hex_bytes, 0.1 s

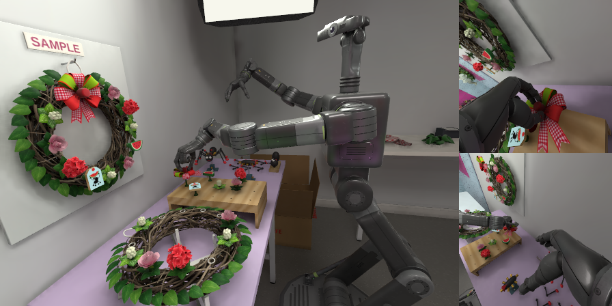R 46 28 1247, 7 88 -48, -99 0 -14, 96, tips 15 -12 123, 21 106 124, 4 106 125, -13 107 122, -28 104 102. L -228 312 915, -22 97 -10, 88 24 41, 22, tips 15 -27 124, 23 -64 125, 7 -64 125, -10 -40 66, -21 -39 60. Base. Camera 404, -2 27 96, 100 7 0

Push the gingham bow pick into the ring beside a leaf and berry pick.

800800800800800800000800800800800800800800800800800800800800800800800800800800800800D8080181480180081580080081A801800800800800800800800800800
